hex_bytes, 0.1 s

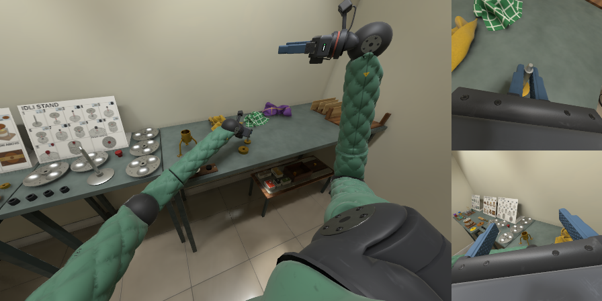R 197 31 591, -88 7 47, 46 -3 88, 110. L 138 461 789, 56 50 66, 76 0 -65, 12. Camera 539, 0 61 80, 100 0 0

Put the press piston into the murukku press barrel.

8008008008008008000008617F37B4800800800FFF
